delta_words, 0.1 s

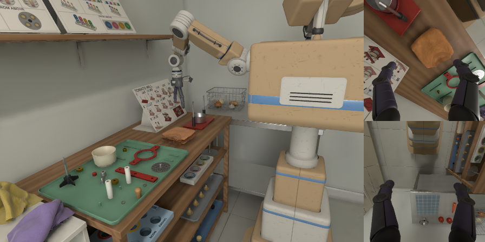R 607 190 1121, 0 100 0, -88 0 47, 126, tips 0 -74 146, 0 74 147. L -33 322 1245, 1 100 0, 32 0 -95, 126, tips 0 71 146, 0 -71 147. Base. Camera 518, -2 33 94, 100 5 0

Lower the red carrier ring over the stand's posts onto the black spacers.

R right 0 tipaway 0t500500500i500500500 L left 29 down 12 near 46 tipaway 0 open 1t500500500i500500500 B500500500
